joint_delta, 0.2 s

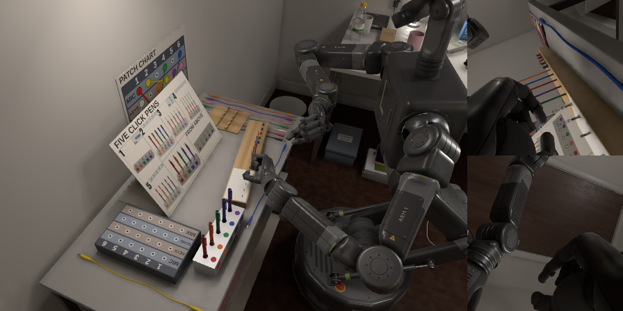R joints 80 28 -90 133 -8 -35 13, 371 133 1014, 80 56 -22, -49 82 28, 4, tips 15 33 124, 16 61 125, 6 43 75, -10 40 66, -21 39 60. L joints 43 58 -54 110 115 -24 -134, 506 123 856, 84 -41 -35, 43 90 0, 4, tips 18 -33 106, 18 -61 108, 7 -43 74, -10 -40 66, -21 -39 60. Torso joints 228. Base. Camera 441 916 1695, 10 -71 -70, -99 -14 0

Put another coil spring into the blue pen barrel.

R500500500500500500500501t500500500i500500500m500500500r500500500l500501499 L491497504495504498489500t500500500i500500500m500500500r500500500l500500500 B500500500
